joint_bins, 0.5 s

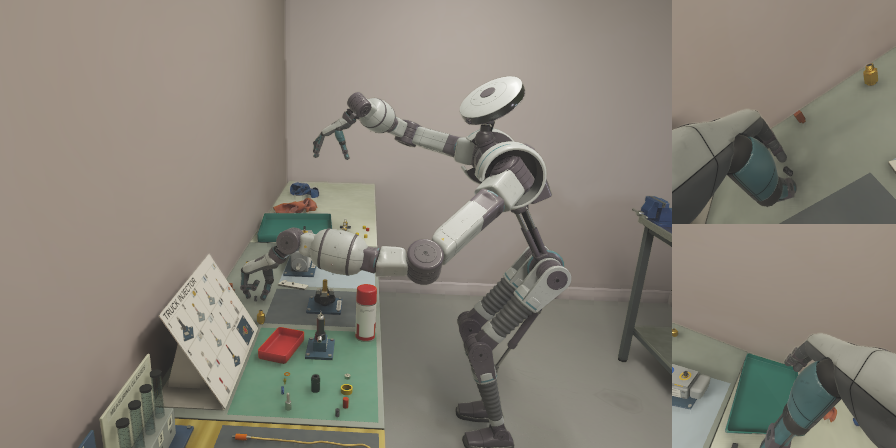R joints 122 53 -70 110 65 -97 63, 744 -250 407, 0 0 -100, 97 -23 0, 119, tips 21 -14 152, 30 130 154, 6 130 155. L joints 78 38 -39 66 44 -57 14, 961 403 26, 7 0 -100, -100 0 -7, 17, tips 21 -32 153, 23 -84 155, 8 -54 93. Torso joints 438. Base. Camera 589 2071 834, 5 -95 -31, -100 -6 2

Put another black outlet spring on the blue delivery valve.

128 128 128 128 128 128 128 255 128 128 128 128 128 128 128 128 128 128 128 128 127 128 128 128 19 128 123 128 128 133 128 128 128 128 128 128 128 128
